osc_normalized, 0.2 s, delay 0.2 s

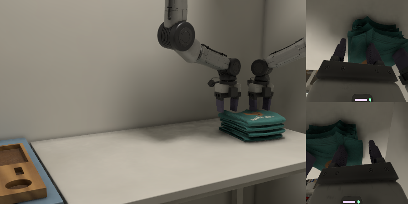R 151 -241 96, 1 0 -100, -7 -100 0, 59. L 168 -81 102, 0 0 -100, -7 -100 0, 55. Base. Camera -984 816 385, 89 -43 -18, -43 -90 0

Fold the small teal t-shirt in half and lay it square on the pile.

[0.000, 0.000, -0.027, 0.000, 0.000, 0.000, 0.05, 0.004, 0.000, -0.028, 0.000, 0.000, 0.000, 0.06, 0.000, 0.000, 0.000]
